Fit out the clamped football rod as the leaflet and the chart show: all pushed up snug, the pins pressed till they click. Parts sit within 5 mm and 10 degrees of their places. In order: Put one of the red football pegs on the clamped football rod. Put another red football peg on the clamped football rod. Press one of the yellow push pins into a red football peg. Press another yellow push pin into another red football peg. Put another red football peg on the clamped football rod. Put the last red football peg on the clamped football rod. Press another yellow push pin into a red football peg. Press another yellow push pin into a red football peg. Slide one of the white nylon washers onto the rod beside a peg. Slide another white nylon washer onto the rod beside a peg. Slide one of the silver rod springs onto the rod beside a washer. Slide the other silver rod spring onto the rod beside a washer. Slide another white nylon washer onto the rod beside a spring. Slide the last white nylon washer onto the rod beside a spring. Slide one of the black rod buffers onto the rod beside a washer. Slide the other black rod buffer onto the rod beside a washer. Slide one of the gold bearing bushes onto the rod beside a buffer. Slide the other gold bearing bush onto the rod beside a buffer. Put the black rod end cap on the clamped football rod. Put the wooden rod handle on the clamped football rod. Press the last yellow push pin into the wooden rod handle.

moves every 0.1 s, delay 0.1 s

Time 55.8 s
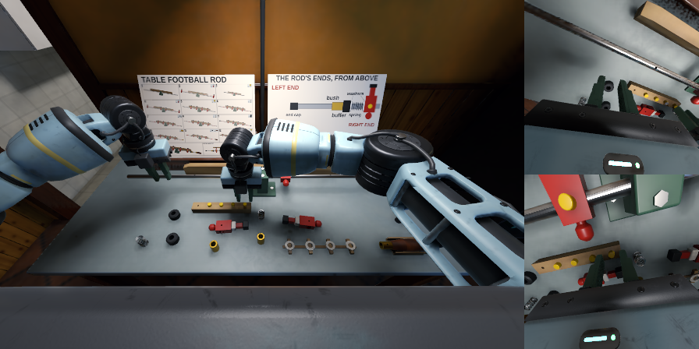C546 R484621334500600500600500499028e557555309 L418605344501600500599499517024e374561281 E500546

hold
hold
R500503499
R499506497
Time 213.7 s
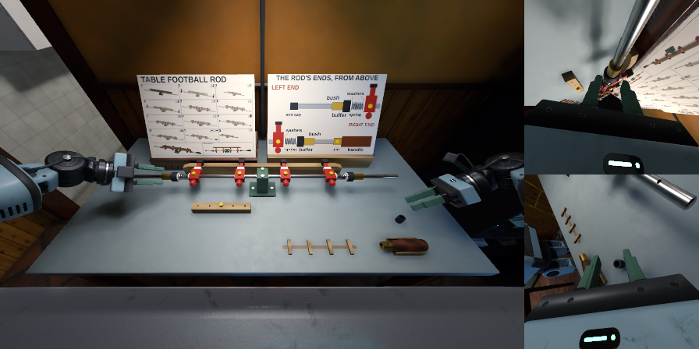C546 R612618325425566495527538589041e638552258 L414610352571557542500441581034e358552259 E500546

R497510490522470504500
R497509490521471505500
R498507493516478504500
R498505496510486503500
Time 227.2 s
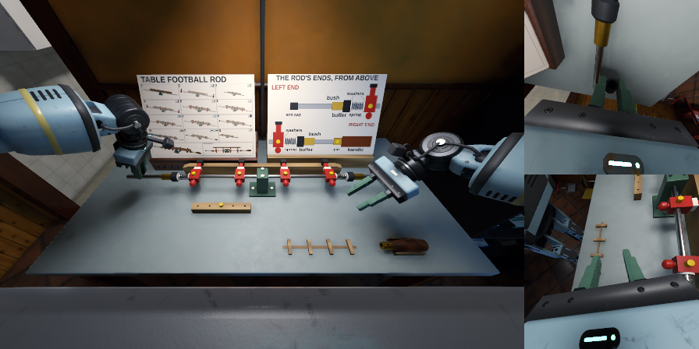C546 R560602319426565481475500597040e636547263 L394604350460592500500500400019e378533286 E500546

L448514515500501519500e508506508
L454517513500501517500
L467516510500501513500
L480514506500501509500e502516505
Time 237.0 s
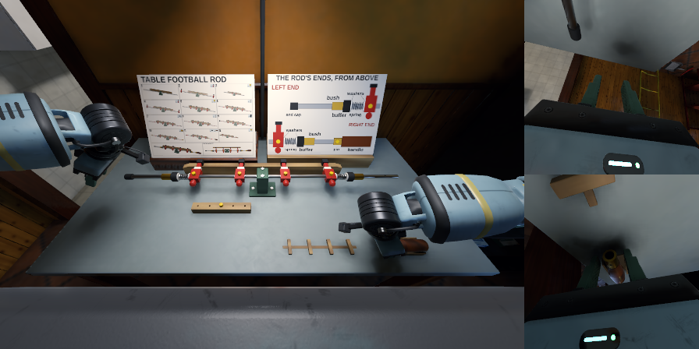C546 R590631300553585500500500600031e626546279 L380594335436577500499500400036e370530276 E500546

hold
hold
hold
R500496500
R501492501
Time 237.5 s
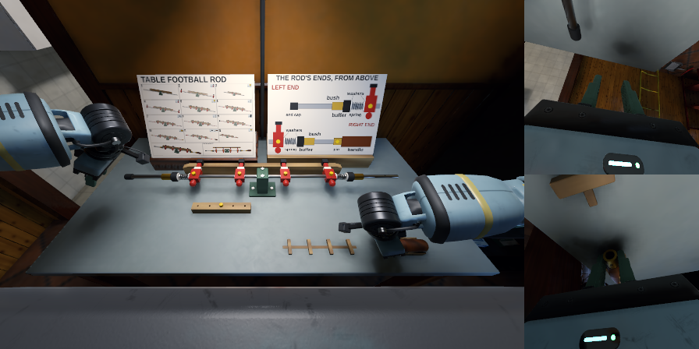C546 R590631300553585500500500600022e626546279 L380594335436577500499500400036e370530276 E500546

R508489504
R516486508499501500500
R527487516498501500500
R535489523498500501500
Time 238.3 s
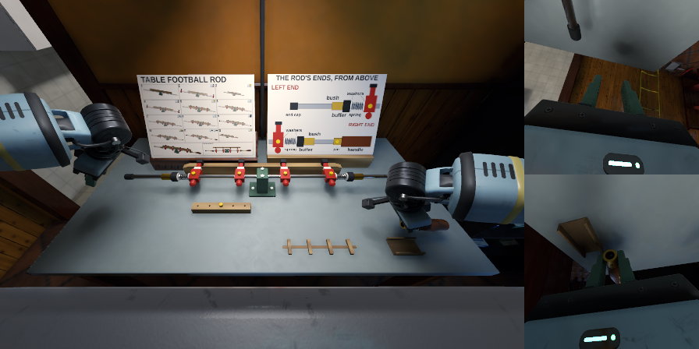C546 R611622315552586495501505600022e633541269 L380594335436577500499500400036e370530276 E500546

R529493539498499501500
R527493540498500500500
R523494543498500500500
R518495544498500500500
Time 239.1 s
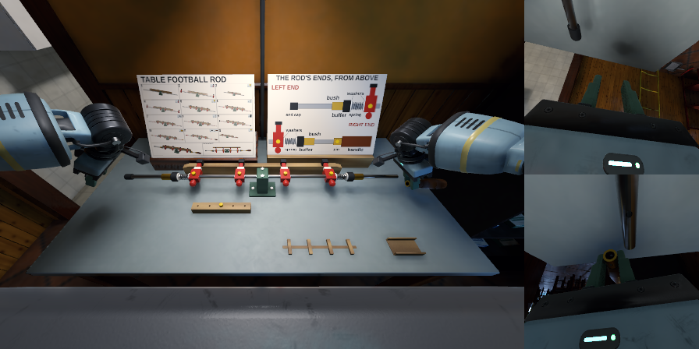C546 R627618351549586489501513599022e618544287 L380594335436577500499500400036e370530276 E500546

R495500508
hold
R500500500
hold
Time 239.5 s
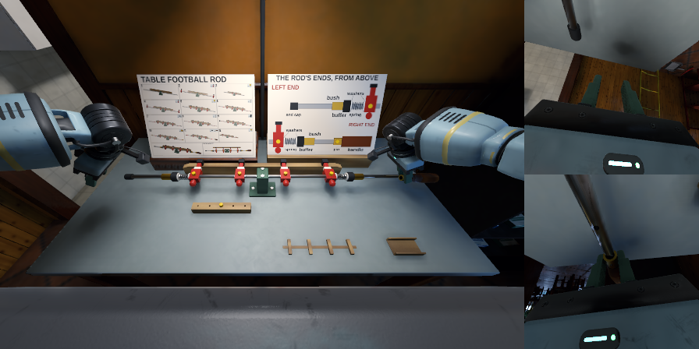C546 R626618354549586488501513599022e616544289 L380594336436577500499500400036e370530276 E500546

hold
L500500500
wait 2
R498499501
R497499501501500500500
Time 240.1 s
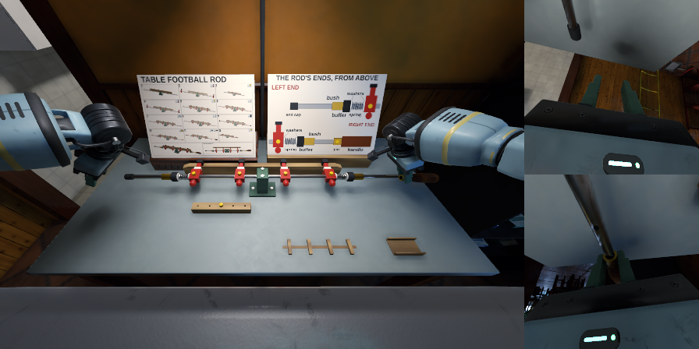C546 R626618354549586488501513599022e615544290 L380594335436577500499500400036e370530276 E500546

R494498501502500500500
R493498501
R492499501
R492500500
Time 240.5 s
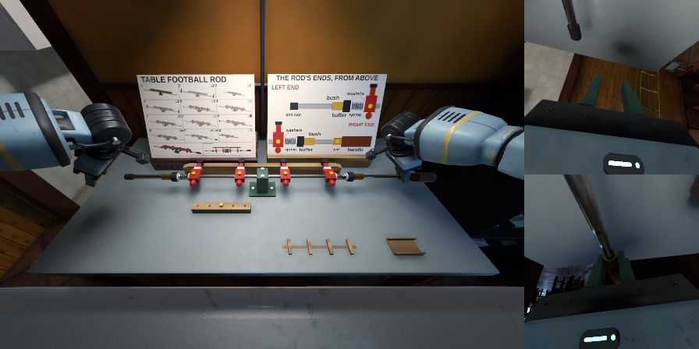C546 R623618355549587490501511599022e615544290 L380594336436577500499500400036e370530276 E500546

R494500500
R496500500
R498500500
hold
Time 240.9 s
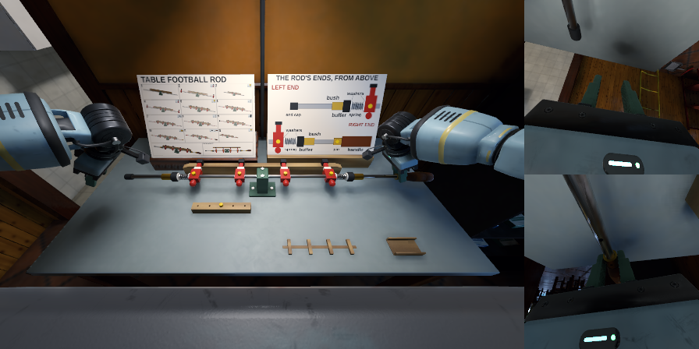C546 R621618355549587490501511599022e615544290 L380594335436577500499500400036e370530276 E500546

hold
R497500500
R493500500
R486500500
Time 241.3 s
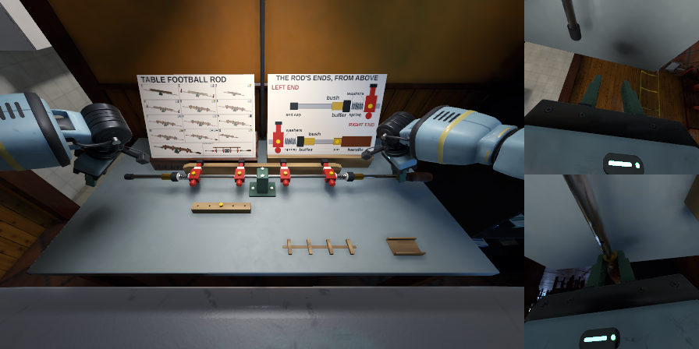C546 R620618355549587490501511599022e614544290 L380594335436577500499500400036e370530276 E500546

R481500500
R479500500
R480500500
R483500500
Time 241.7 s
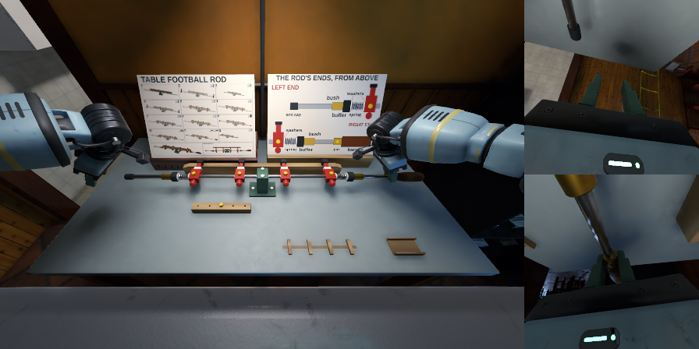C546 R611618355549587490501511599022e612543292 L380594335436577500499500400036e370530276 E500546

R487500500
R492500500
R496500500
hold
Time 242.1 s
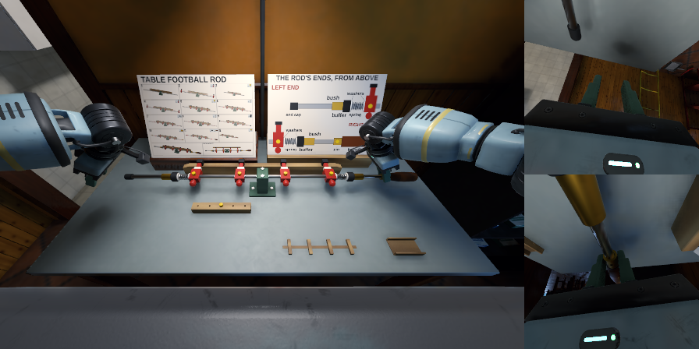C546 R607618355549586490501511599022e610543293 L380594335436577500499500400036e370530276 E500546

hold
hold
R499500500
R499500500500500500514e499496500
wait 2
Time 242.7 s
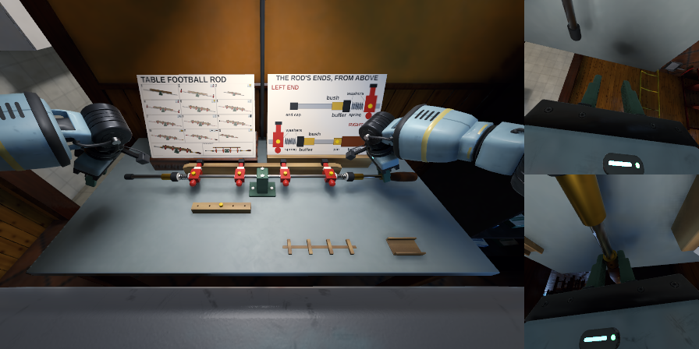C546 R607618355549586490500511599032e610543294 L380594335436577500499500400036e370530276 E500546

hold
R501499500
R501494501
R500488501
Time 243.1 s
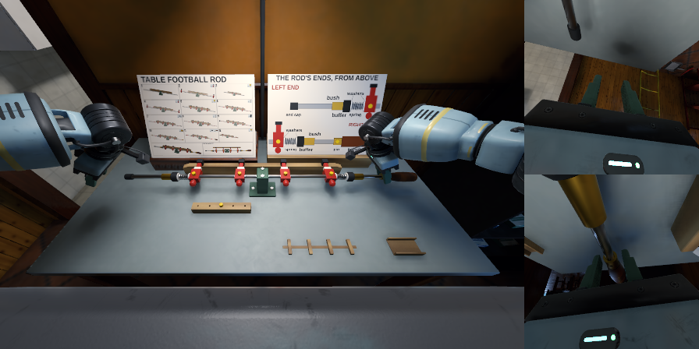C546 R607617355549586490501511599036e610542294 L380594335436577500499500400036e370530276 E500546

R497479502501501500500
R492473501502502501500
R480475498504506502500
R467481496505510503500
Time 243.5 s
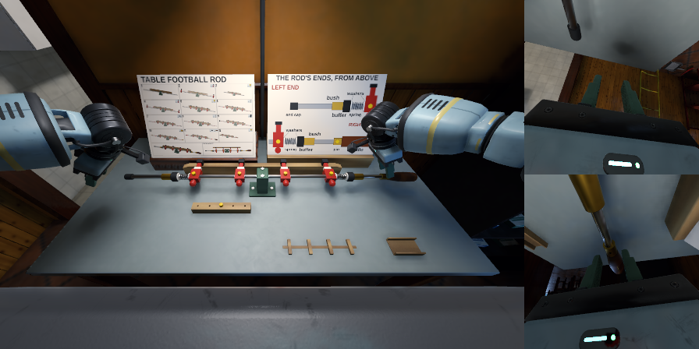C546 R605608355548587491503509600036e610537293 L380594335436577500499500400036e370530276 E500546

R456488494507512503500
R449493492508514504492
R446497491508515504500
R446499491507516504500
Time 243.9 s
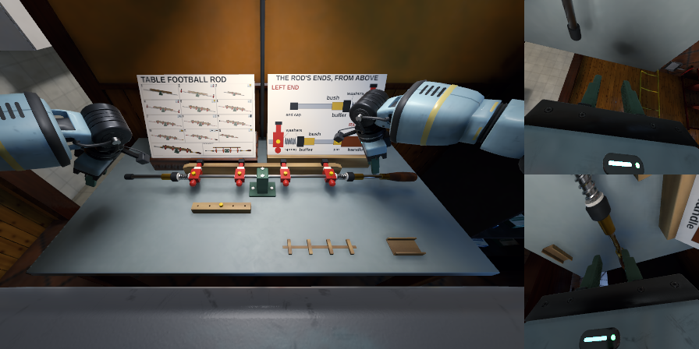C546 R585603352542590492522498597036e606536296 L380594335436577500500500400036e370530276 E500546

R446500491507516505500e480498511
R446501492507516505500e479497511
R445501492507516505500
R445504491507516505500
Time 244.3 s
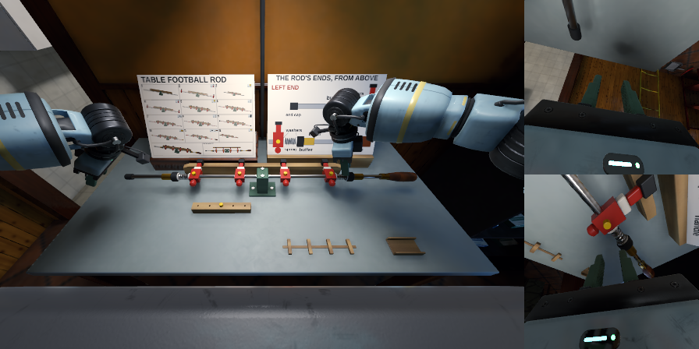C546 R561603349534594493546490588028e596536301 L380594336436577500500500400036e370531276 E500546

R446503492507516505500
R446504491506516505500
R446505491505517505500
R446506492505517505500
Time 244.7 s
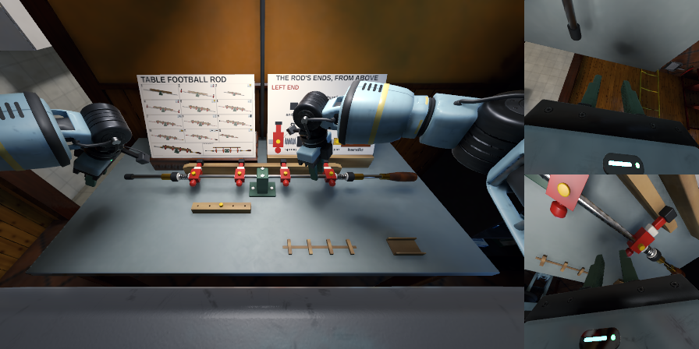C546 R536604344526596495567486573028e584537306 L380594335436577500499500400036e370530276 E500546

R445507492505517505500
R446508491505517505500
R446508492505516505500
R446509492504516505500
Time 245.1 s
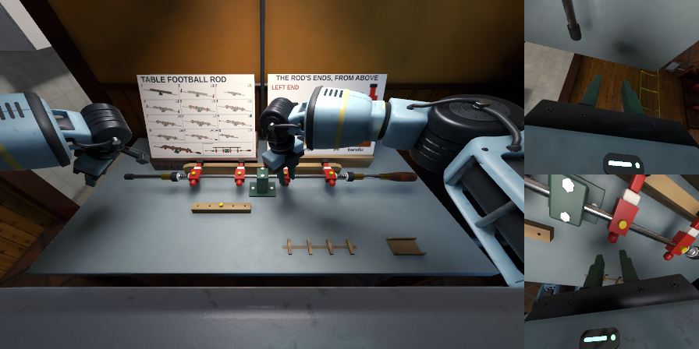C546 R512607341518598496584487552028e569541309 L380594335436577500500500400036e370530276 E500546

R446510492503517506500
R447510492503517506500e463506499
R447512492504517505500
R448513492503517505500
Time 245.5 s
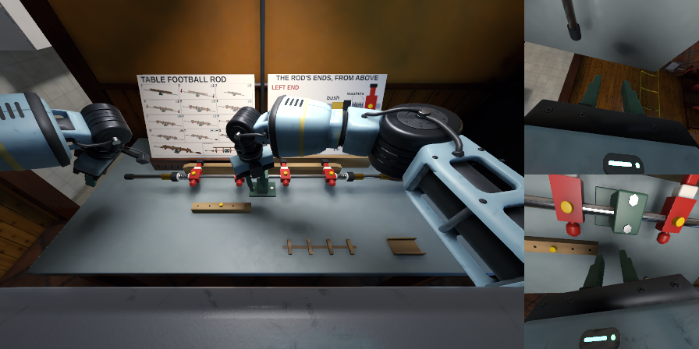C546 R488612337509600498596492528028e552544309 L380594336436577500499500400036e370530276 E500546

R450516492502516506500
R454516493502515506500
R465514495502511504500
R478510497502507503500
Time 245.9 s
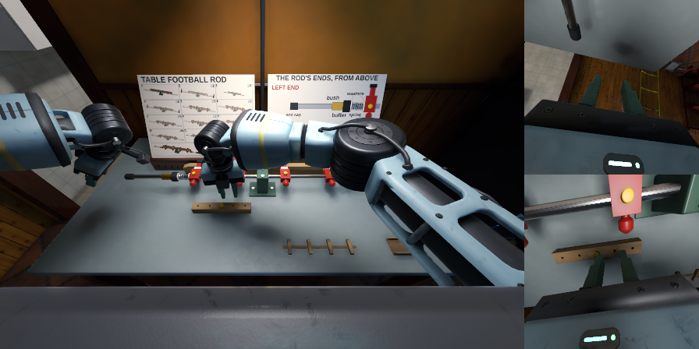C546 R467619333502600499600498504028e536550306 L380594336436577500500500400036e370530276 E500546

R490505499501504502500
hold
hold
hold
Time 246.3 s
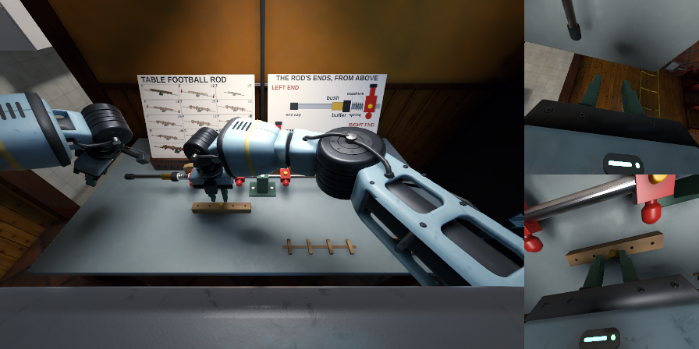C546 R463620333500600500600500499028e535551305 L380594336436577500499500400036e370530276 E500546

hold
R500503499
R500508498
R500513498
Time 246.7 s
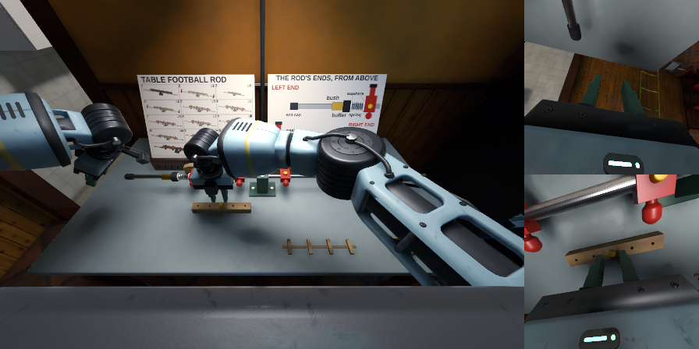C546 R463622333499600500600501499028e535552305 L380594336436577500499500400036e370530276 E500546

R500515498
R500513498
R500508499
R500503500
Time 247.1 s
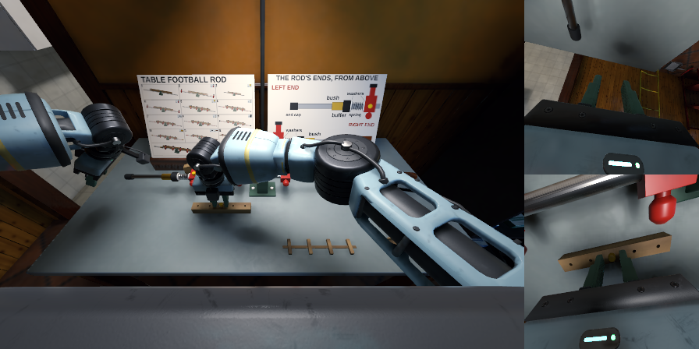C546 R463627332499600500600501499028e534555305 L380594336436577500499500400036e370530276 E500546

R500501500
R500501500500500499472
hold
hold
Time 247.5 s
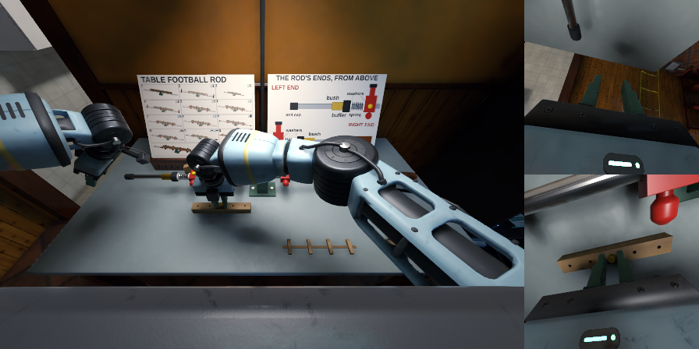C546 R463628332500600500600500499012e534555304 L380594336436577500499500400036e370530276 E500546

hold
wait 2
R500496500
R500491500
R500485500
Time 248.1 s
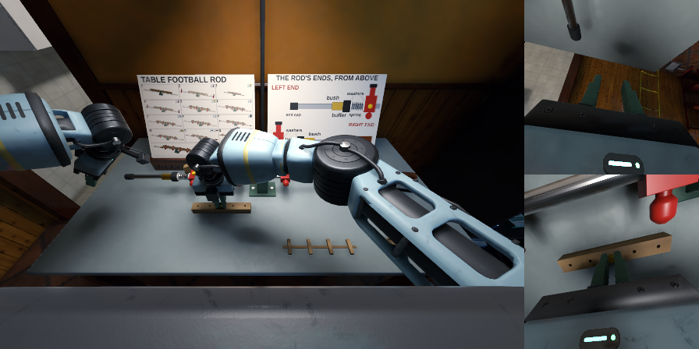C546 R463626332500600500600500499011e534554305 L380594336436577500499500400036e370530276 E500546

R501480499
R509479497500501500500
R520482496500503500500
R534486495499505501500
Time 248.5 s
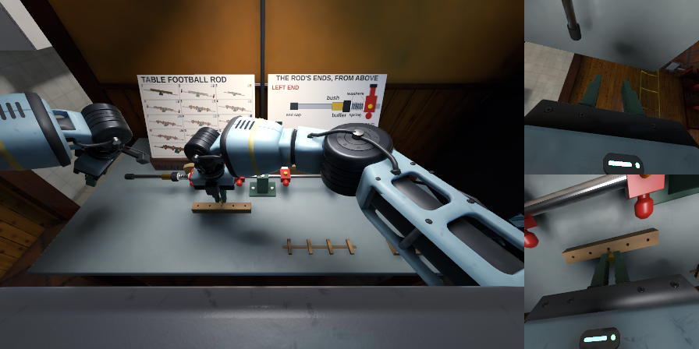C546 R468617331500600501600500497011e540548307 L380594336436577500499500400036e370530276 E500546

R544489496499506500500
R550492498499507500500
R552493499499508500500
R553494501499508500500
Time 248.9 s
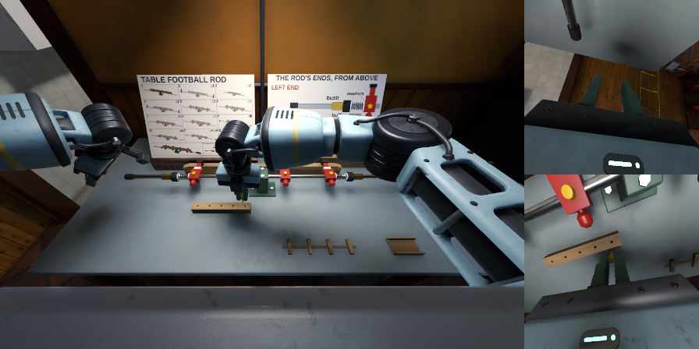C546 R488613330499600500599501487011e563544309 L380594336436577500499500400036e370530276 E500546

R553494503499508500500
R553494504500508500500
R553494505500508499500
R552495505499507499500
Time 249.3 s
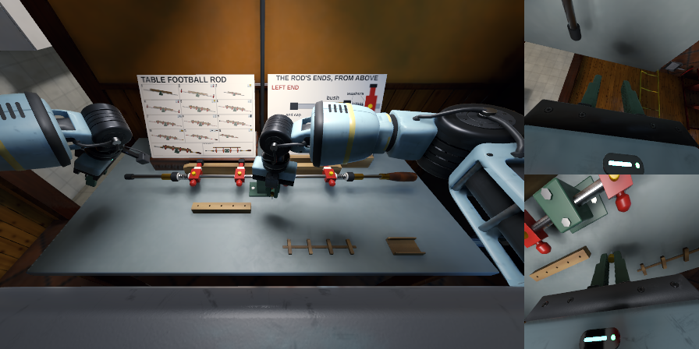C546 R512611332500600501597500475011e585542306 L380594336436577500499500400036e370530276 E500546

R552496506499507500500e542494485
R552496507500508500500
R551495508500508500500
R551495509500507500500
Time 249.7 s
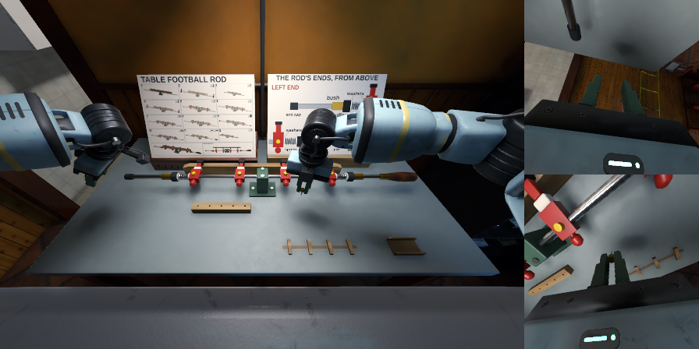C546 R535608335500600500593500464011e603540298 L380594335436577500499500400036e370530276 E500546

R551496509500507500500
R551496510500508500500
R551496511500508500500
R551497511500507500500e523498480
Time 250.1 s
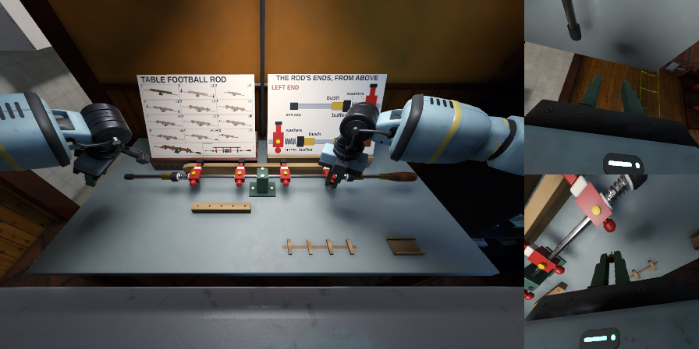C546 R558607339499600500588501453011e616541289 L380594335436577500499500400036e370530276 E500546

R550497511500507499500e519497482
R550497513500508499500e516500483
R551498514500508500500e514501485
R551498515500508500500
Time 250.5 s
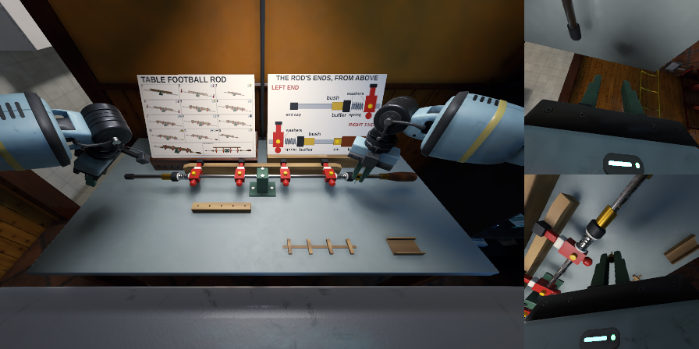C546 R580606345500600500582500443011e624540281 L380594336436577500499500400036e370530276 E500546

R549499516500507500500
R546498518501507500500
R543500517500507499500
R532501514500505499500
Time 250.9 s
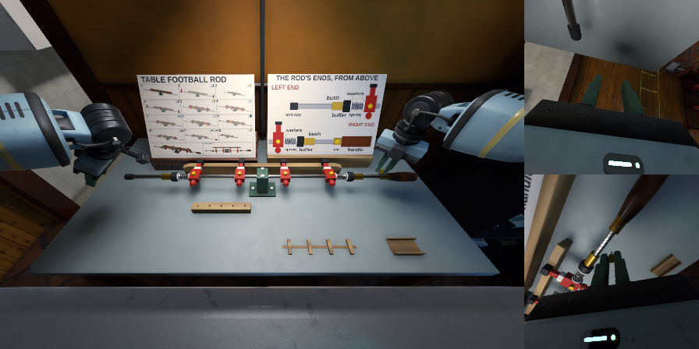C546 R601605352500600500576500434011e626541279 L380594336436577500499500400036e370530276 E500546

R519501511501503500500
R508500506
hold
hold
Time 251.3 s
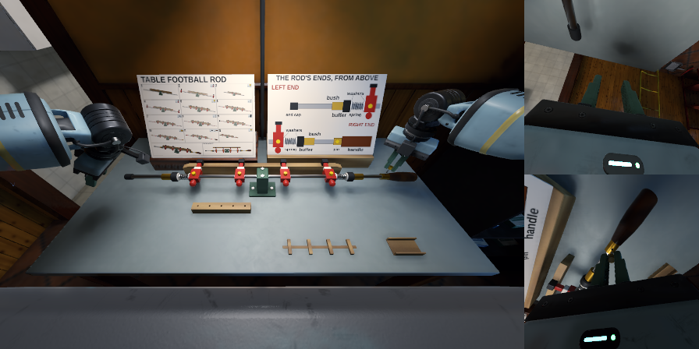C546 R606606355500600500574500432011e625542280 L380594335436577500499500400036e370530276 E500546

hold
hold
R500501500
R501501500
R501502500
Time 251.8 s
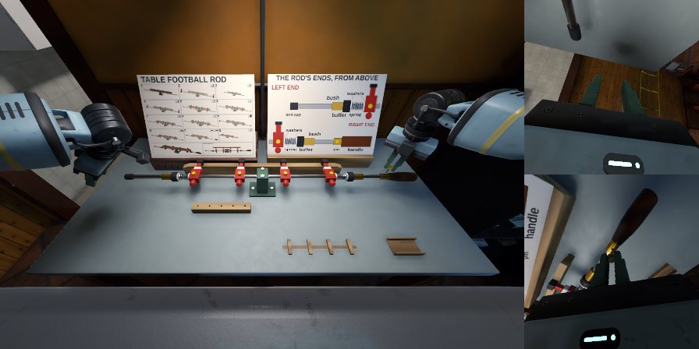C546 R606606355500600500574500433011e625542280 L380594336436577500499500400036e370530276 E500546

R501504500
R501505500
R500506500
R500506500
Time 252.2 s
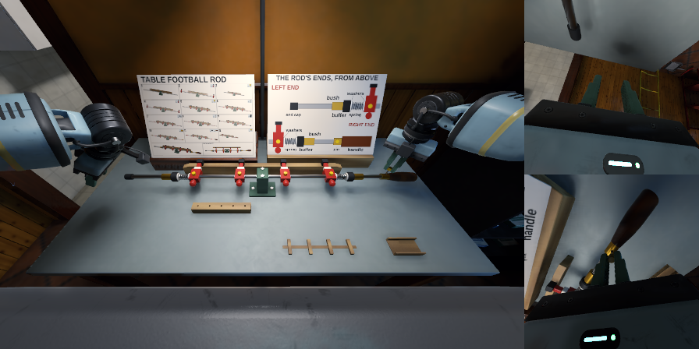C546 R606608355500600500574501433011e625543280 L380594336436577500499500400036e370530276 E500546

R500505500
R500505501
R500506501
R500506500
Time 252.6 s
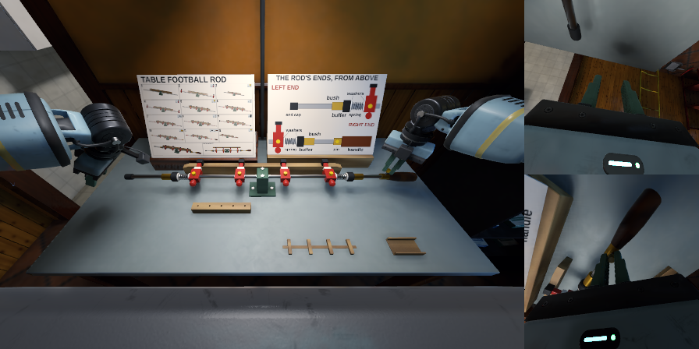C546 R606610355500600500574500433011e625544280 L380594336436577500499500400036e370530276 E500546

R500507500
R500508500
R500507500
R500508500
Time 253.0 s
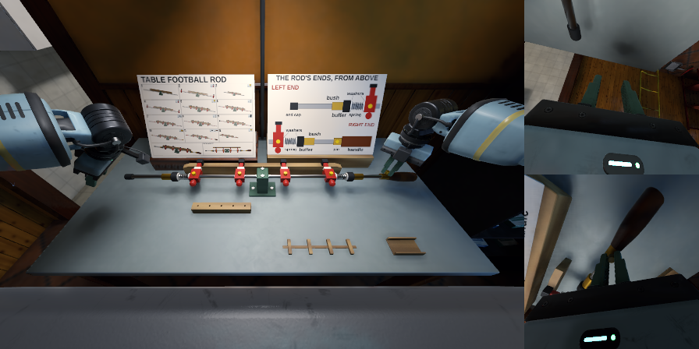C546 R606612355500600501574501433011e625545280 L380594336436577500499500400036e370530276 E500546

R500510501
R500510501
R500509500
R500506500
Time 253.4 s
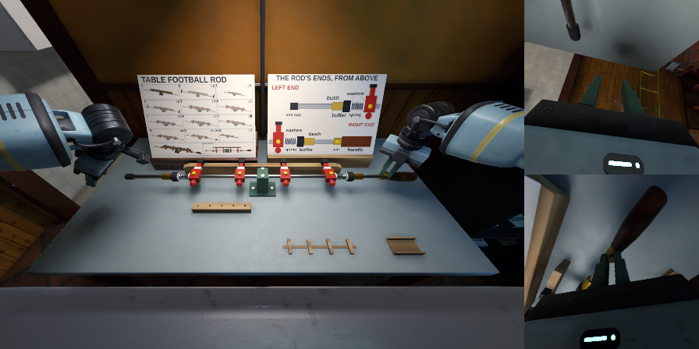C546 R606613355500600500574500432011e625545281 L380594336436577500499500400036e370530277 E500546

hold
hold
R500504501
R500502501500500500513
hold
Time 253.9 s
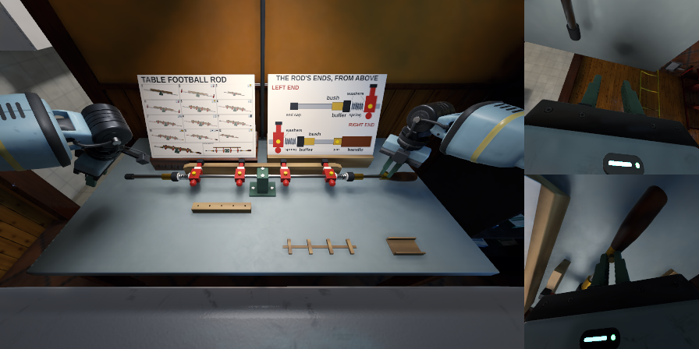C546 R606613355500600500574500432014e625545281 L380594335436577500499500400036e370530276 E500546

R500502500
hold
R502501499
R502498499
